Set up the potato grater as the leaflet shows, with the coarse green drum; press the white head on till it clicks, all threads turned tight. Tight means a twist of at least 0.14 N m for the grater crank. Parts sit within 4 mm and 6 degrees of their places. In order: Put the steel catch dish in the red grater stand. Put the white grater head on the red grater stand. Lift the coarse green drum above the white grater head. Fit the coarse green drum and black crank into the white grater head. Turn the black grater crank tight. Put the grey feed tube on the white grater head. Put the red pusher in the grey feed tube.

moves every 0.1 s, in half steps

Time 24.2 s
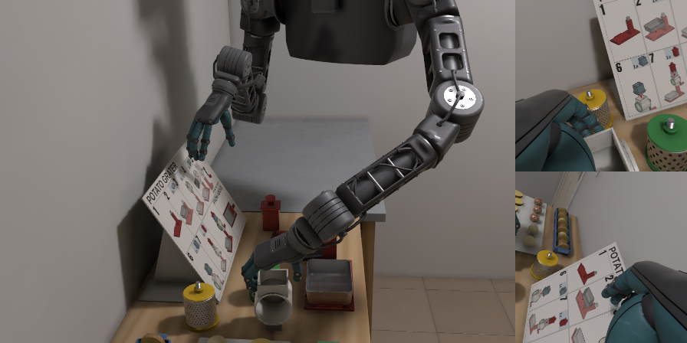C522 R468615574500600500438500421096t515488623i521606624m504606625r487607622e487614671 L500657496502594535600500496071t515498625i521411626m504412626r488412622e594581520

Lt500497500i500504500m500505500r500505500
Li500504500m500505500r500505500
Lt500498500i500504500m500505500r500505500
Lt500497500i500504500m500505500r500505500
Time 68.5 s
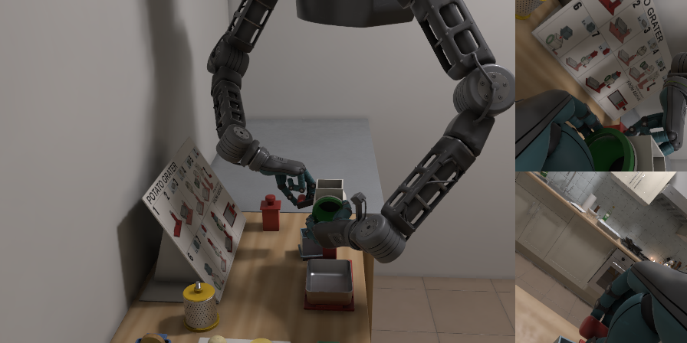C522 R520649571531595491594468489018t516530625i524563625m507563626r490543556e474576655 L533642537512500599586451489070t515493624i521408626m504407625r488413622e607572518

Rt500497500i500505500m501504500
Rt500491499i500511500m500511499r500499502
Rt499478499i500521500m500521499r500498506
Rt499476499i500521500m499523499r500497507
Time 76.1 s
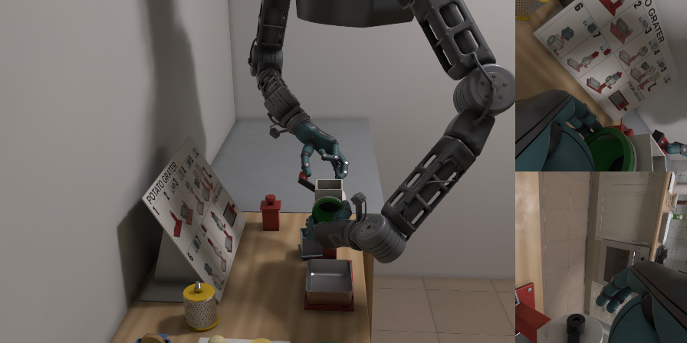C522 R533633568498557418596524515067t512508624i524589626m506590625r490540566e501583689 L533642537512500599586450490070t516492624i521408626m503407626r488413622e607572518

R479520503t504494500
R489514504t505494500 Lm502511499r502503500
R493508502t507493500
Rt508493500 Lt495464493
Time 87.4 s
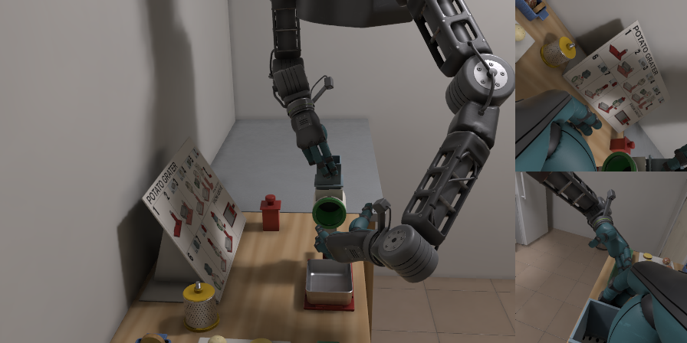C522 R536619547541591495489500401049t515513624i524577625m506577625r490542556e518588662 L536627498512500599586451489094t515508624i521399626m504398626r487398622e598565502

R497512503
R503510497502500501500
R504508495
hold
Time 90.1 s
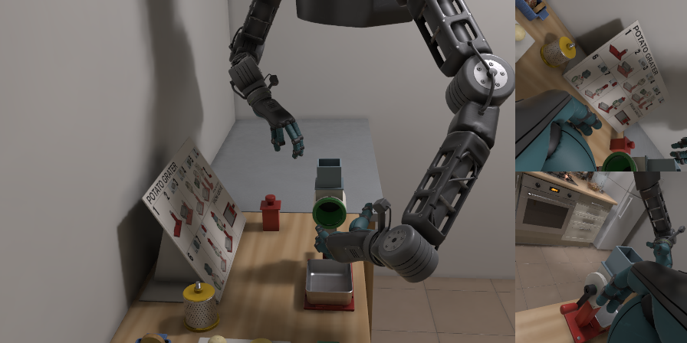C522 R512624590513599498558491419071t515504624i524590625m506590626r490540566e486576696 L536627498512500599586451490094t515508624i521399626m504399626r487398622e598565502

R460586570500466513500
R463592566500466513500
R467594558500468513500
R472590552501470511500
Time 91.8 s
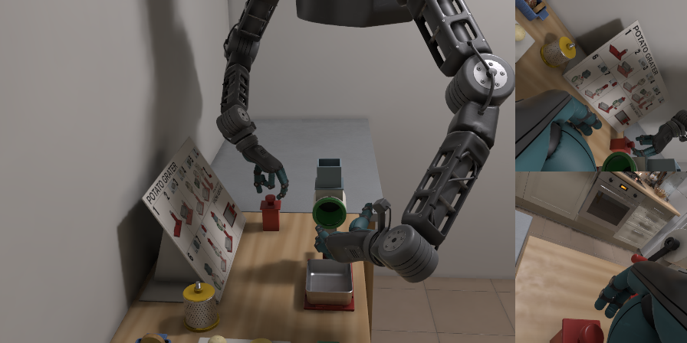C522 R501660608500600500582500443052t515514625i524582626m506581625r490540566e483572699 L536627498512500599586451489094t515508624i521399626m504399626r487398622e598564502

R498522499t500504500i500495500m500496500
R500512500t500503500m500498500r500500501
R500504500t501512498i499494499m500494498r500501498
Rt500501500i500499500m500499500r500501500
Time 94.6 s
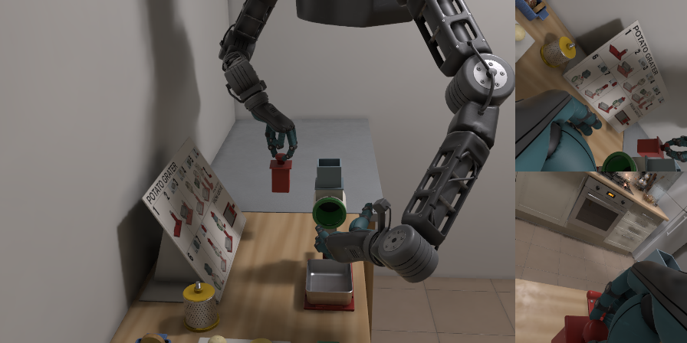C522 R510623591500600500581500442020t515529624i524564625m506564625r490542556e479573693 L536627498512500599586451489094t515508624i521399626m504399626r487398622e598565502

R535398436
R537400434498502499500e499526416
R538402433e503524406
R539406431
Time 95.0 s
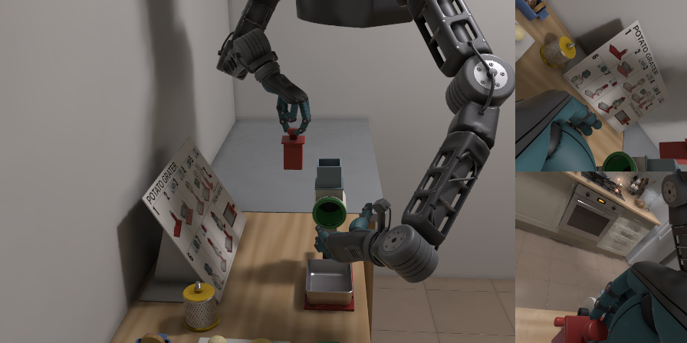C522 R517605579500600500581500441020t515529624i524564625m506564625r490543556e478578676 L536627498512500599586451489094t515508624i521399626m504399626r487398622e598565502

R540410427
R541416425500502500500
R545426423
R547440422
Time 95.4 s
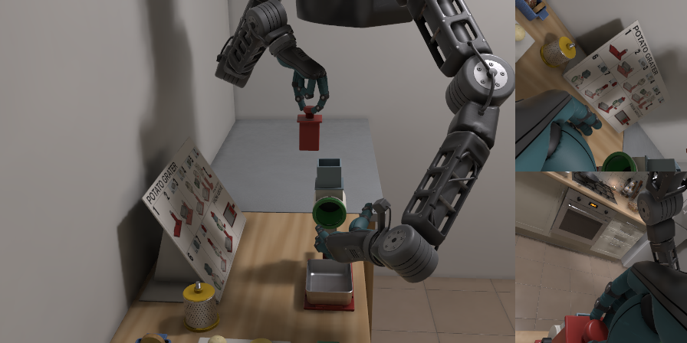C522 R526586563500600500580500440020t515529624i524564625m506564625r490543556e479578650 L536627498512500599586451489094t515508624i521399626m504399626r487398622e598565502

R547472425
R543502432498502499500e517486436
R530520455e498486467
R515524476e492492488
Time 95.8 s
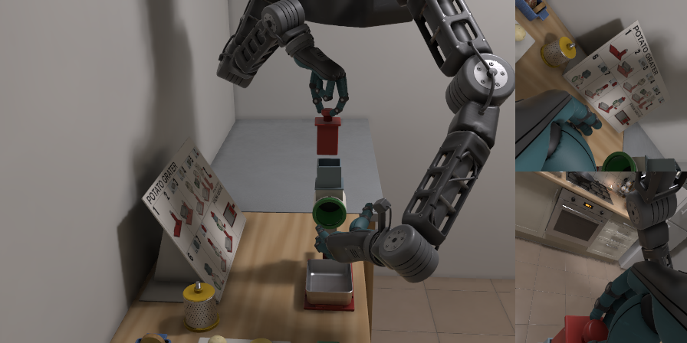C522 R535585549500600500580500440020t515529624i524564625m506564625r490543556e481575635 L536627498512500599586451489094t515508624i521399626m504399626r487398622e598565502

R505520491
hold
hold
R500500500
hold
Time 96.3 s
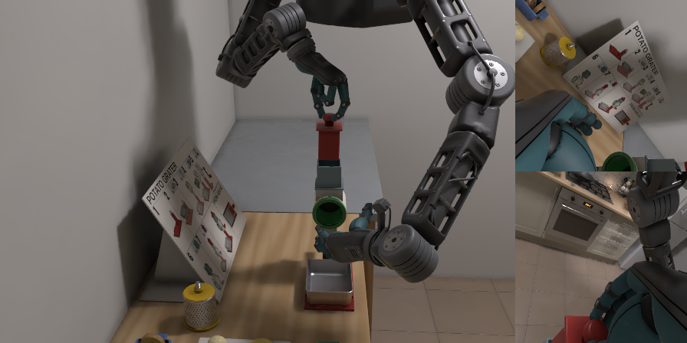C522 R536587548501600499580499440020t515529624i524564625m506564625r490543556e481575635 L536627498512500599586451489094t515508624i521399626m504399626r487398622e598565502

hold
R500502497504500501500e495492491
R501504493509502502500e488484480
R502506491512502505500e488480474
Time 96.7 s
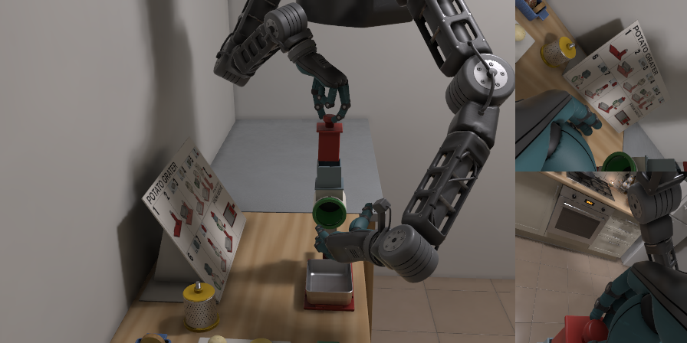C522 R536588547500600502579502439020t515529624i524564625m506564625r490543556e480573633 L536627498512500599586451489094t515508624i521399626m504399626r487398622e598565502

R504508493512502505500e488480474
R502510494509502502500e488482480
R502510494506500502500e487484484
R505508494503500503500t503520494i498488496r500501500e489486485
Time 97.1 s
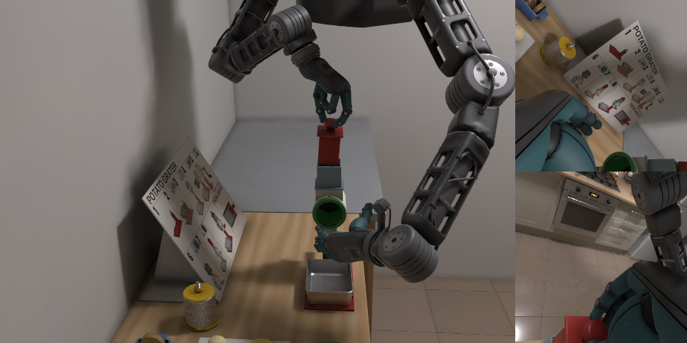C522 R536590546497599510579509439020t515529624i524564625m506564625r490543556e477570629 L536627498512500599586451489094t515508624i521399626m504399626r487398622e598565502

R508504491e490486487
R506502492e489486488
R502500494498500499500e487486494
R499504502494500495500e481494513
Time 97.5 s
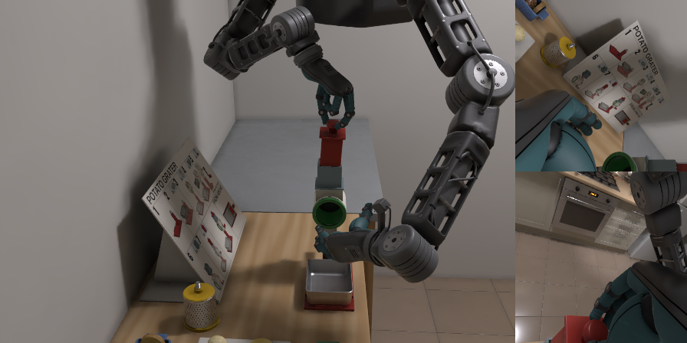C522 R537590544497600509579508439020t515529624i524564625m506564625r490544556e475567626 L536627498512500599586451489094t515508624i521399626m504399626r487398622e598565502

R494506511489500491500e476502532
R489510517488500490500
R487510515489500491500
R492506509492500494500
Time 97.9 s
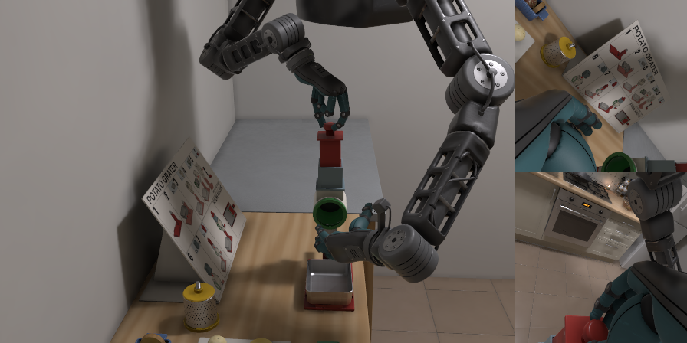C522 R535592547504600501579498438020t515529624i524564625m506564625r490544556e471568634 L536627498512500599586451489094t515508624i521399626m504399626r487398622e598565502

R497502503
R500500500500500500500
hold
R500502500
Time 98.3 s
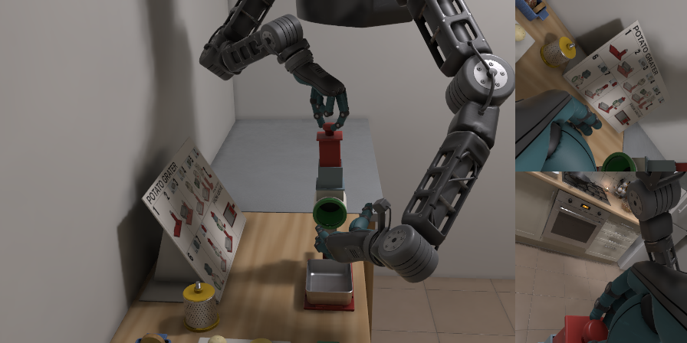C522 R535592547504600500579497438020t515529624i524564625m506564625r490544556e471569636 L536627498512500599586451489094t515508624i521399626m504399626r487398622e598565502

R500514500
R499528502
R499542502
R499550502
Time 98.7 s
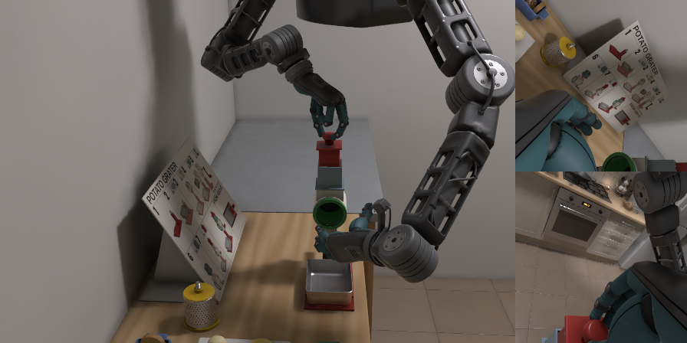C522 R535599547504600500579497438020t515529624i524564625m506564625r490544556e472570637 L536627498512500599586451489094t515508624i521399626m504399626r487398622e598565502

R502548501
R503542500
R501530498499502502500
R501520498i497487496m500492498
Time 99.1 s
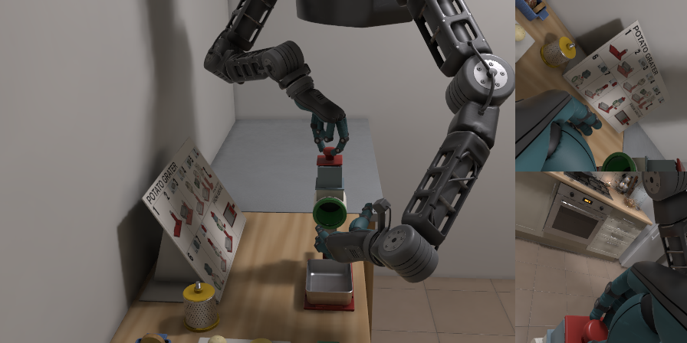C522 R535607547504600500578497438020t515529624i524564625m506564625r490544556e473572640 L536627498512500599586451489094t515508624i521399626m504399626r487398622e598565502

R503510500
hold
R500504500502500501500
hold
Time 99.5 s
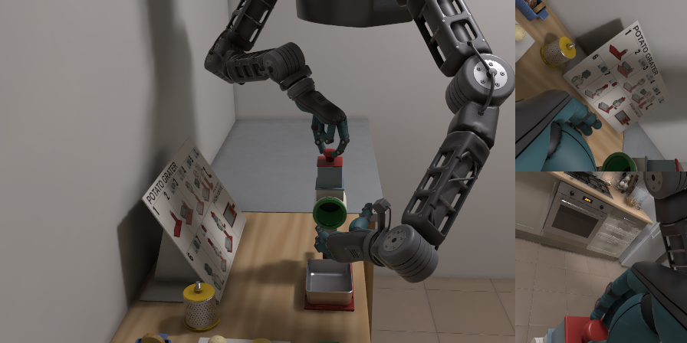C522 R536608547503600500578498438020t515529624i523564625m507564626r490544556e474572639 L536627498512500599586451489094t515508624i521399626m504399626r487398622e598565502

hold
Rt501511497i499494498m500496498
R499502502t500499500i500499500m500499500
Rt500498500i500502500m500502500
Rt500496500i500504500m500504500
Rt500491500i500511500m500512500r500499502
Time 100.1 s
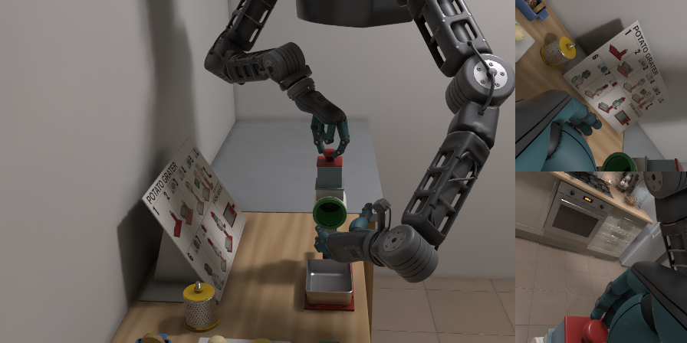C522 R536608547503600501578498438025t515526624i524566625m507566626r490544556e474572639 L536627498512500599586451489094t515508624i521399626m504399626r487398622e598565502

Rt500488500i500513500m500514500r500499505
Rt500492500i500509500m500509500r500499505
R500498500t500497500m500503500r500499505
R500490500r500499504
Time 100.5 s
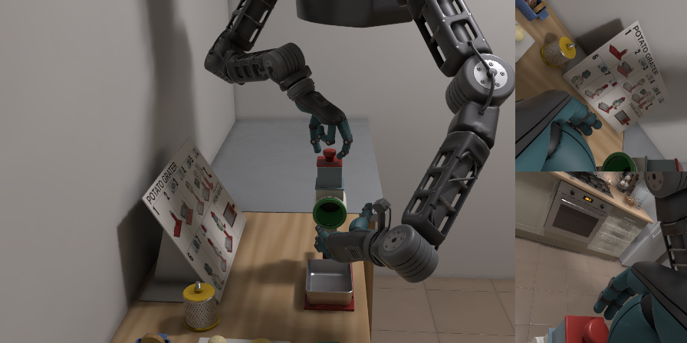C522 R536608547503600501578498438047t515516624i524578626m507578626r490542561e474572639 L536627498512500599586451489094t515508624i521399626m504399626r487398622e598565502

R502480501r500498504
R499456507m500499500
R497436516r500499502
R490430541
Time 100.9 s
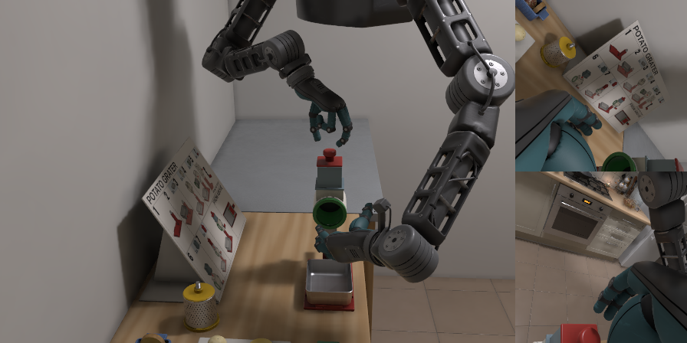C522 R535599549503600500578498438047t515516624i524578626m507577626r490540565e471571639 L536627498512500599586451489094t515508624i521399626m504399626r487398622e598565502

R486436564
R486454564
R490472546
R495486525
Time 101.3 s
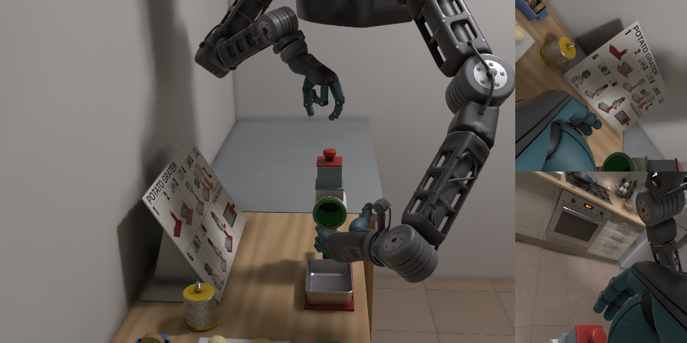C522 R533589561503600500578498438047t515516624i524578626m507577626r490540566e466569647 L536627498512500599586451490094t515508624i521399626m504399626r487398622e598565502

hold
hold
hold
hold
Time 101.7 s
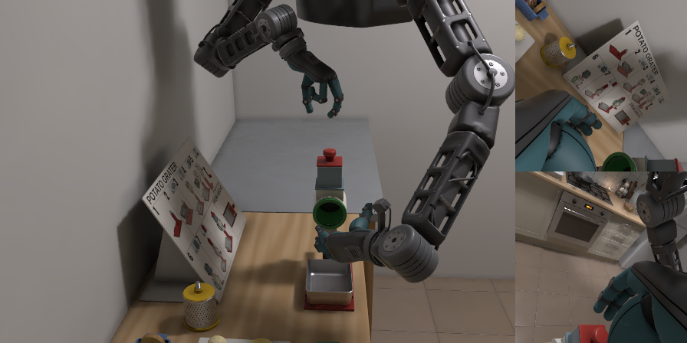C522 R532588562503600501578498438047t515516624i524578626m507577626r490540566e466569647 L536627498512500599586451489094t515508624i521399626m504399626r487398622e598565502

hold
hold
hold
hold
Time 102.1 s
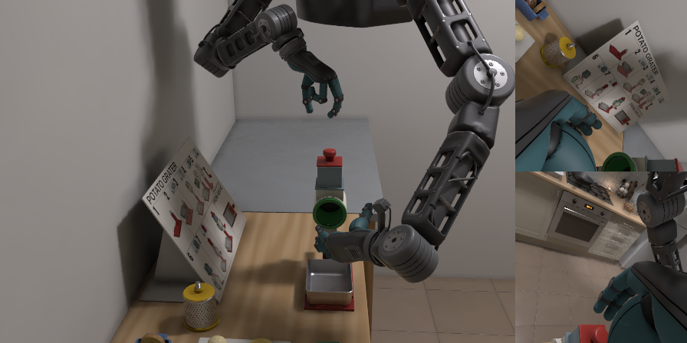C522 R532588562503600501578498438047t515516624i524578626m507577626r490540566e466569647 L536627498512500599586451489094t515508624i521399626m504399626r487398622e598565502

hold
hold
hold
hold
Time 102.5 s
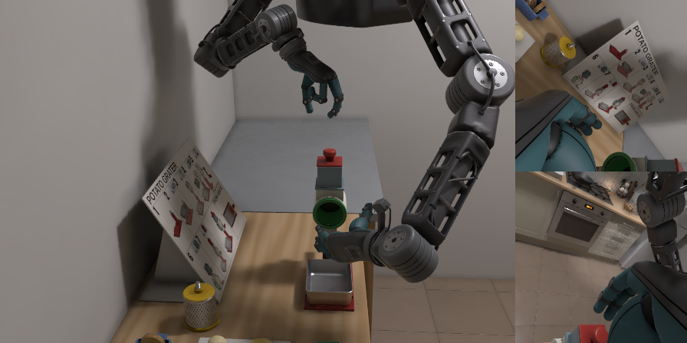C522 R532588562503600501578498438047t515516624i524578626m507577626r490540566e466569647 L536627498512500599586451489094t515508624i521399626m504399626r487398622e598565502

done
